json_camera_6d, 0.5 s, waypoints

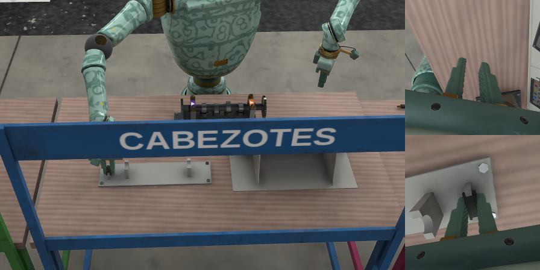R -315 118 1763, -1 71 71, -100 2 -3, 14. L 429 -191 1868, -2 71 71, -41 64 -65, 20. Base. Camera 1359, 1 -71 -70
{"right": {"position": [-0.315, 0.118, 1.763], "rotation": [0.039, 0.706, -0.707, -0.999, 0.021, -0.033], "gripper": 0.014}, "left": {"position": [0.429, -0.191, 1.868], "rotation": [0.912, 0.303, -0.275, -0.409, 0.638, -0.652], "gripper": 0.020}, "base": [0.000, 0.000, 0.000]}

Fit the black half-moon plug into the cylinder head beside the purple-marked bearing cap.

{"right": {"position": [-0.300, 0.065, 1.731], "rotation": [0.039, 0.706, -0.707, -0.999, 0.022, -0.034], "gripper": 0.001}, "left": {"position": [0.429, -0.191, 1.868], "rotation": [0.912, 0.303, -0.275, -0.409, 0.638, -0.652], "gripper": 0.020}, "base": [0.000, 0.000, 0.000]}
